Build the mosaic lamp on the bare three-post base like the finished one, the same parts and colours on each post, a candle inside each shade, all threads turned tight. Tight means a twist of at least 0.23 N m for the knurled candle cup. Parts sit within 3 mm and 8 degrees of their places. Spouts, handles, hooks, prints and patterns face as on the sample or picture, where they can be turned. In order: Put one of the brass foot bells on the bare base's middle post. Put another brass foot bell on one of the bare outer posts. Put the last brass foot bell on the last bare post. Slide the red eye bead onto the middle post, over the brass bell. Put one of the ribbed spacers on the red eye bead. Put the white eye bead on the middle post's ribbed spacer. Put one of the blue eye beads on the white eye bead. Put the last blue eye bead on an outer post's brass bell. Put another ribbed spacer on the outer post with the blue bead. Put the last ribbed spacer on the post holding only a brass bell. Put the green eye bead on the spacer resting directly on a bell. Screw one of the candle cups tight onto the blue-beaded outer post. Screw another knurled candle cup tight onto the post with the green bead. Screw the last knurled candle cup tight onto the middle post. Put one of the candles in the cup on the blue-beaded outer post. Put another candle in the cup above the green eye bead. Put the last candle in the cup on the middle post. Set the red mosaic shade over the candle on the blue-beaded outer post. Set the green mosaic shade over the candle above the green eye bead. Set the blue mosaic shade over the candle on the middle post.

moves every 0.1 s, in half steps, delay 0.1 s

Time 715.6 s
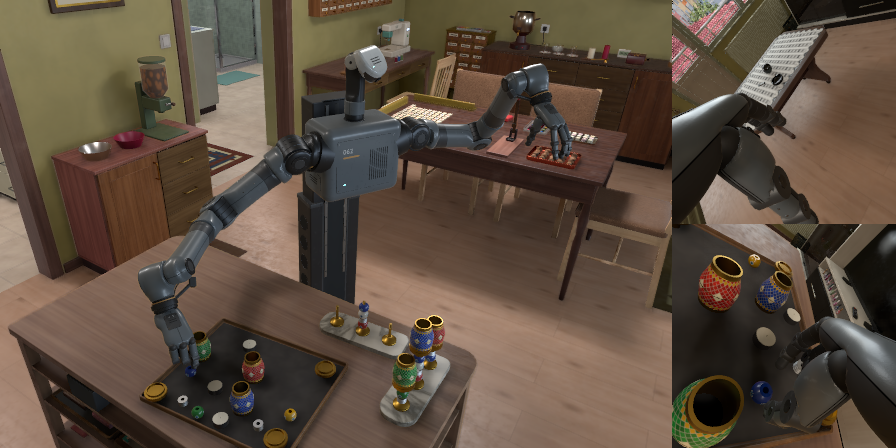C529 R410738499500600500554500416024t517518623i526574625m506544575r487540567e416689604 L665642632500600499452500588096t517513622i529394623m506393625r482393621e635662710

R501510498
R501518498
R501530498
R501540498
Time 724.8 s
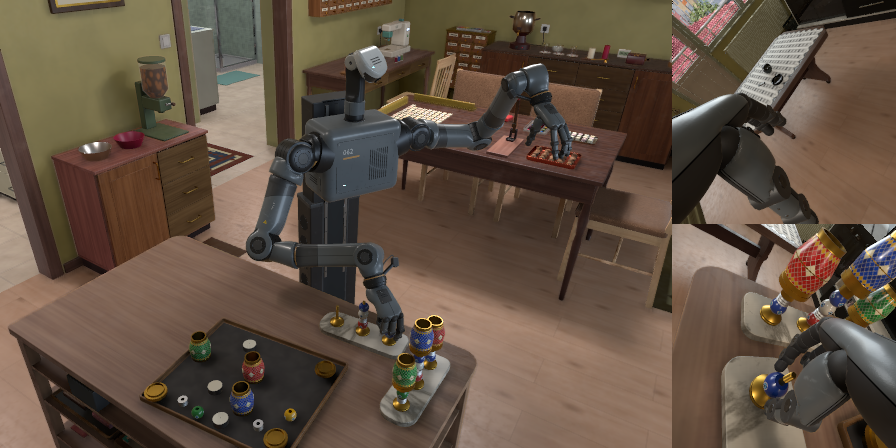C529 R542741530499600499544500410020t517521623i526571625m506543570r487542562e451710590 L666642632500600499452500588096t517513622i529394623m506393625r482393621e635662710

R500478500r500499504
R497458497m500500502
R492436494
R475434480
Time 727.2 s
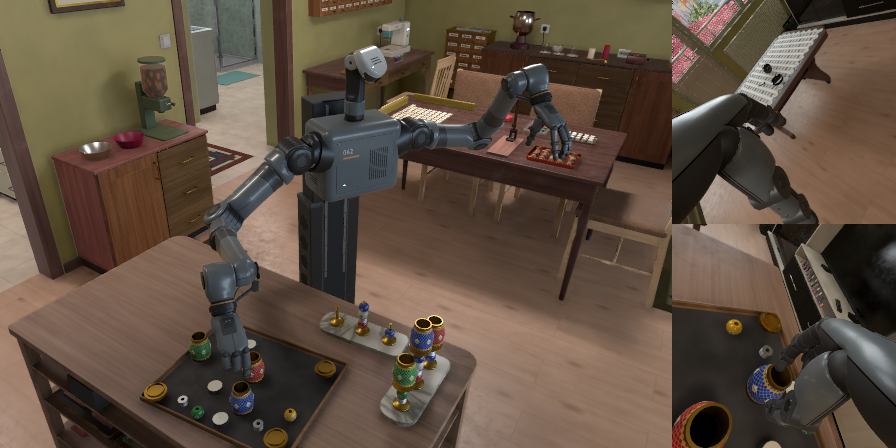C529 R442727480501600499534499406020t517521623i526571625m506544575r487541566e421687590 L665642632500600499452500588096t517513622i529394623m506393625r482393621e635662710

R395520484499504502500
R398524486499504502500
R409530491
R430532494500502500500
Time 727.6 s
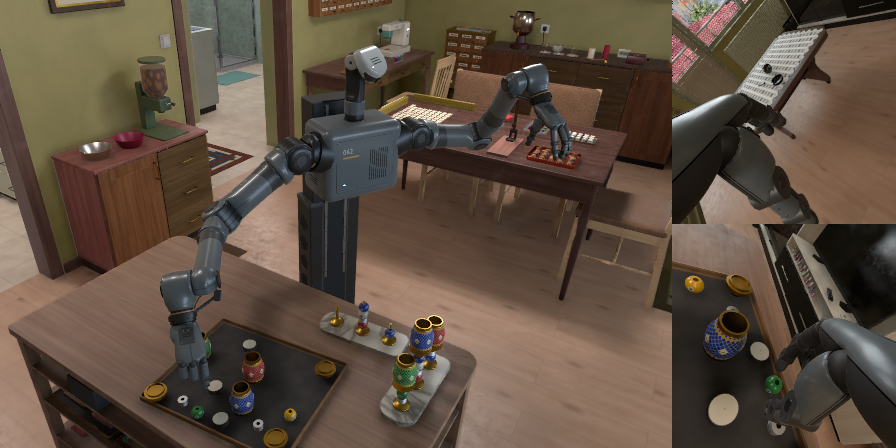C529 R422732477501600500532499405020t517521623i526571625m506544575r487541566e421685588 L665642632500600499452500588096t517513622i529394623m506393625r482393621e635662710

R458532497
R480524499
hold
hold
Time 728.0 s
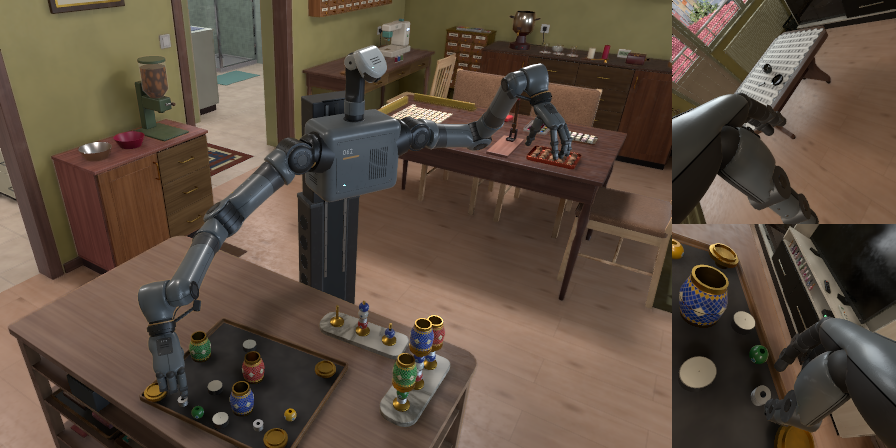C529 R411738476501600500531499405020t517521623i526571625m506544575r487541566e424684584 L665642632500600499452500588096t517513622i529394623m506393625r482393621e635662710

R500500500
hold
hold
R500508500499502502500
R502518501
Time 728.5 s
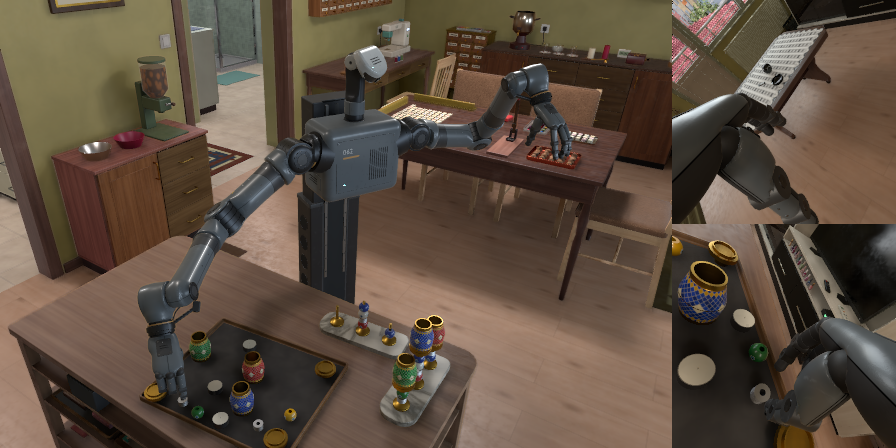C529 R411739476501600500531499405020t517521623i526571625m506544575r487541566e424684584 L665642632500600499452500588096t517513622i529394623m506393625r482393621e635662710

R502532501
R500540500
R500536500
R500522500
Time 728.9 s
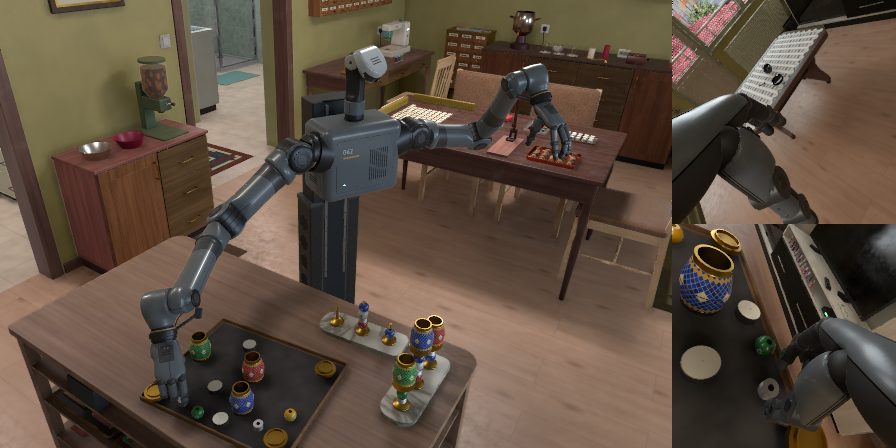C529 R411745476500600499530499405020t517521623i526571625m506544575r487541566e426686583 L665642632500600499452500588096t517513622i529394623m506393625r482393621e635662710

R500510500502500501500
R500502500
hold
hold
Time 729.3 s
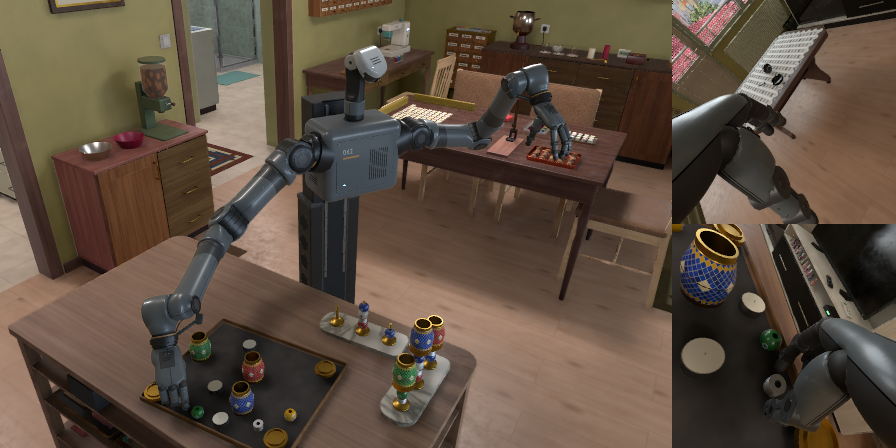C529 R411748476500600500530500405020t517521623i526571625m506544575r487541566e427686582 L665642632500600499452500588096t517513622i529394623m506393625r482393621e635662710

Rt500502500i500497500
R500502500t500504500i499494500
R500502500498498499500t500504500
Rt500504501i499494500
R499500502500500500500t500503501i499494500
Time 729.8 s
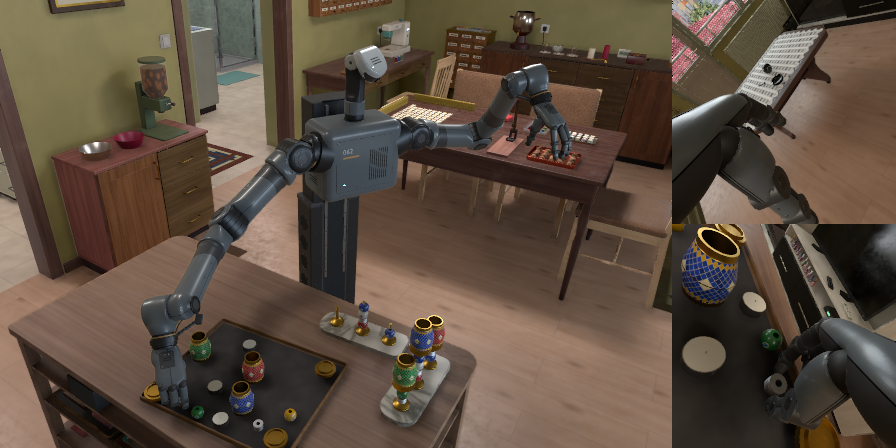C529 R411748476500600499531499405013t517525623i525565625m506544575r487541566e427686582 L665642632500600499452500588096t517513622i529394623m506393625r482393621e635662710

Rt500504500i499494500
R500500500t500506500i499494500
Rt500504499i500496499
Rt501509498i499492497m500500498r500500499
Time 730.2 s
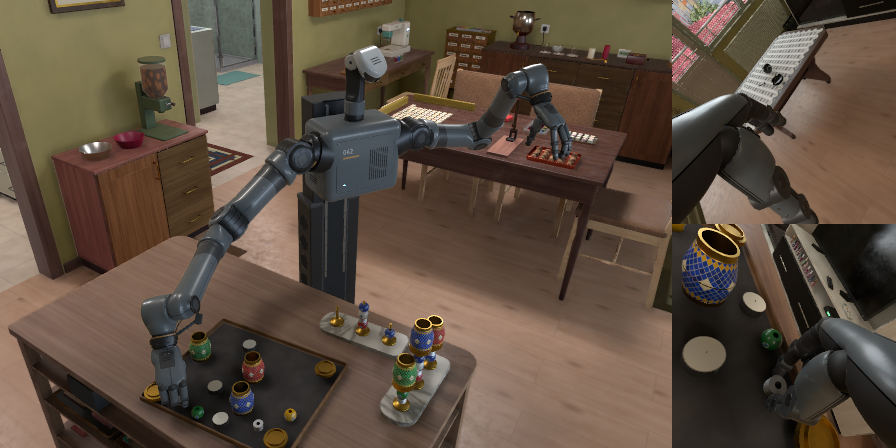C529 R411748476500600499531499405009t516527624i525561626m506544575r487541566e427686582 L665642632500600499452500588096t517513622i529394623m506393625r482393621e635662710

R500498500t502513496i499488495m500500497r500500497
R502482501t502514496i499487495m500500497
R504464501t503515496i499486495m500500497r500500497
R523446503i499486495m500500497r500500497
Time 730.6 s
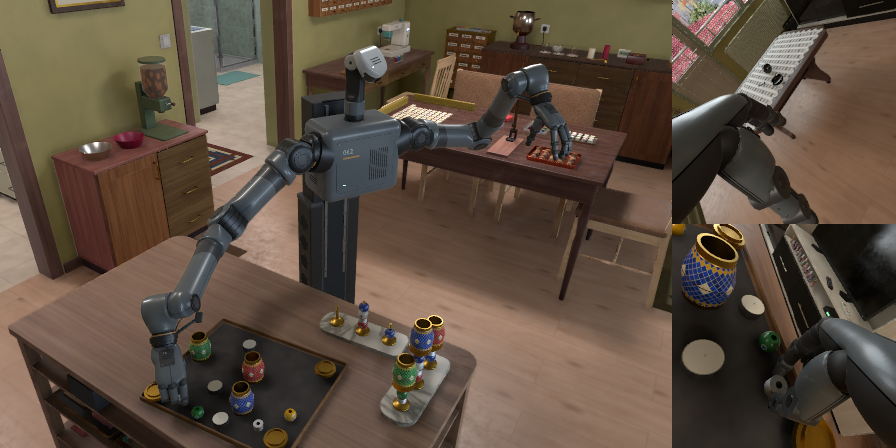C529 R411746476500600499531499405007t515528623i525560625m506544572r487541564e427686583 L665642632500600499452500588096t517513622i529394623m506393625r482393621e635662710

R546434504m500500497
R569436507m500500497r500500497
R586448508
R596460511m500500497r500501497
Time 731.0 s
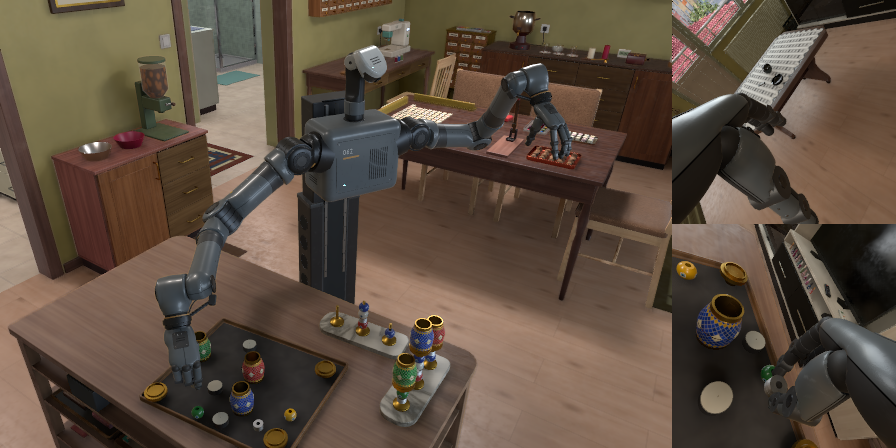C529 R425731477499600499531499405007t515528623i525560625m506544568r487541560e421686589 L665642632500600499452500588096t517513622i529394623m506393625r482393621e635662710

R600468514e494504513
R601472518m500500497r500501498
R602476521
R602480524
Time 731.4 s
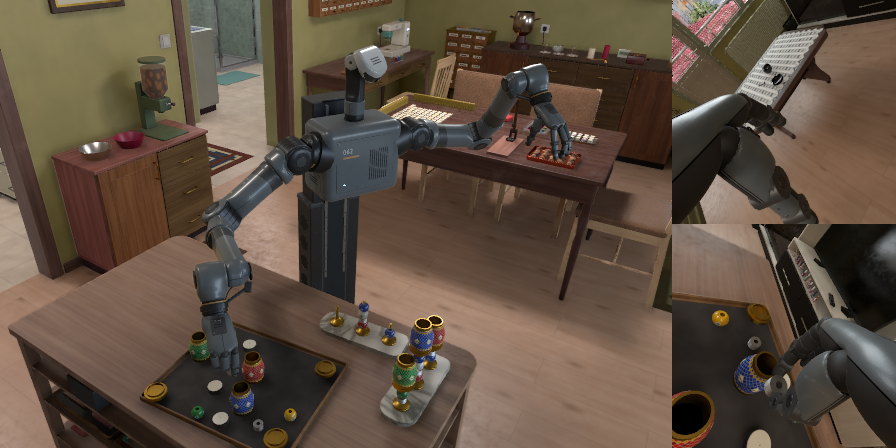C529 R447725481499600499531499405007t515528623i525560625m506544565r487542557e421688591 L665642632500600499452500588096t517513622i529394623m506393625r482393621e635662710

R602482526t504514497m500501499r500501499
R601486531
R600486532
R600488535
